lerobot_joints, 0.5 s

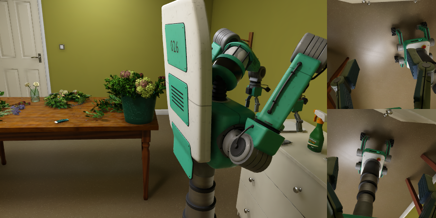R joints 152 -1 47 100 -22 -62 55, 400 -16 1073, 0 0 -100, 0 -100 0, 116. L joints 162 -14 -16 113 22 -55 -23, 429 322 1056, -1 0 -100, 4 -100 0, 78. Torso joints 262. Base. Camera -423 -905 1474, 23 92 -30, 97 -24 3
{"right_j1.pos": 152.3, "right_j2.pos": -0.7, "right_j3.pos": 46.9, "right_j4.pos": 100.2, "right_j5.pos": -22.3, "right_j6.pos": -61.6, "right_j7.pos": 54.6, "right_grip.pos": 100, "left_j1.pos": 162.3, "left_j2.pos": -14.4, "left_j3.pos": -16.4, "left_j4.pos": 113.2, "left_j5.pos": 22.2, "left_j6.pos": -55.5, "left_j7.pos": -22.8, "left_grip.pos": 67, "t1.pos": 262.4, "forward.pos": 0.0, "left.pos": 0.0, "turn_left.pos": 0.0}

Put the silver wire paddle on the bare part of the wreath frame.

{"right_j1.pos": 152.4, "right_j2.pos": -0.6, "right_j3.pos": 46.9, "right_j4.pos": 100.3, "right_j5.pos": -22.3, "right_j6.pos": -61.5, "right_j7.pos": 54.7, "right_grip.pos": 100, "left_j1.pos": 149.3, "left_j2.pos": -12.4, "left_j3.pos": -6.1, "left_j4.pos": 100.8, "left_j5.pos": 17.9, "left_j6.pos": -50.2, "left_j7.pos": -5.0, "left_grip.pos": 60, "t1.pos": 263.1, "forward.pos": 0.1, "left.pos": 0.0, "turn_left.pos": 0.0}
